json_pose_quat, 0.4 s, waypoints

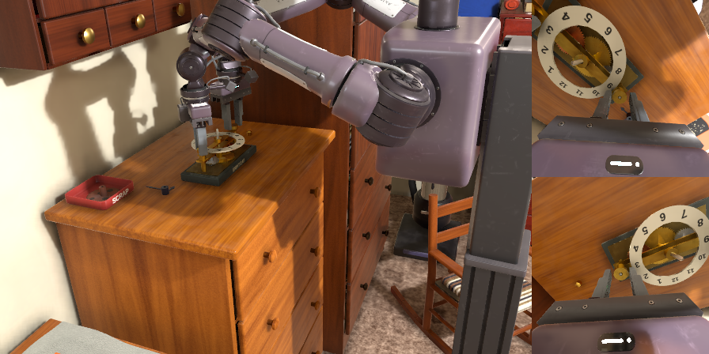R 598 -130 91, 0 0 -100, 23 97 0, 32. L 583 49 90, 0 0 -100, -71 70 0, 32. Base. Camera -125 1020 574, 43 -79 -43, -89 -46 -4
{"right": {"position": [0.598, -0.130, 0.091], "rotation": [0.002, 0.116, 0.993, 0.000], "gripper": 0.032}, "left": {"position": [0.583, 0.049, 0.090], "rotation": [0.003, 0.386, -0.923, 0.000], "gripper": 0.032}, "base": [0.000, 0.000, 0.000]}

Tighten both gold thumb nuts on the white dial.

{"right": {"position": [0.598, -0.131, 0.091], "rotation": [0.000, -0.304, 0.953, 0.000]}, "left": {"position": [0.584, 0.048, 0.090], "rotation": [0.000, 0.732, -0.682, -0.002]}}
